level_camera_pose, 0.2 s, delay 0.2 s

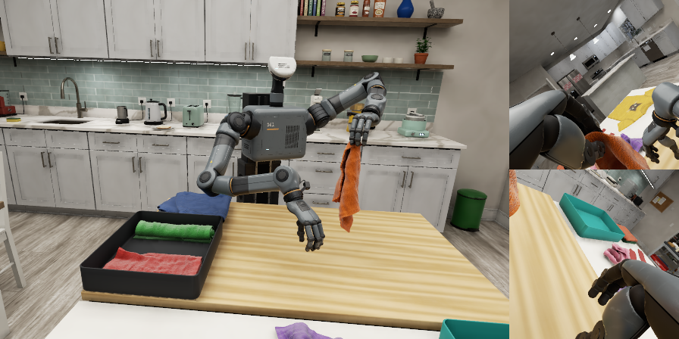R 190 499 909, 4 100 -6, 51 -7 -86, 49, tips 17 14 123, 27 80 124, 6 80 125, -16 80 121. L 351 202 1064, -24 87 -43, 44 50 75, 1, tips 19 -41 122, 25 -60 125, 6 -58 125, -13 -54 121. Base. Camera 1388, 1 28 96, 100 -3 0
R547625477504600494551493414049t500500500i500500500m500500500r500500500 L588551516476587457544550575001t500500500i500500500m500500500r500500500 B500500500

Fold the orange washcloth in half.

R547625477504600494551493414050 L588550516475587457546550574000t500488496i499510497m500504498
